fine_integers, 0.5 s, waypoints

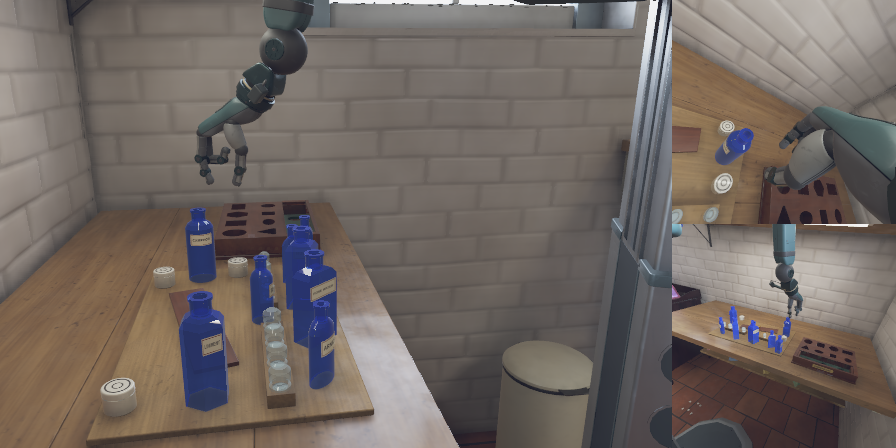R 597 6 975, 0 0 -100, 100 -1 0, 22, tips 15 21 125, 15 72 126, 6 44 74. Camera 145 840 1159, 28 -92 -28, -96 -29 0
59654,642,97499,-22375,-22045,37,2163,1545,2135,12466,1547,7190,12565,620,4407,7448

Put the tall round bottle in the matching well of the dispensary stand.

61405,5605,96294,-21343,-22996,-23,2147,1531,2171,12470,1537,7213,12567,617,4415,7447
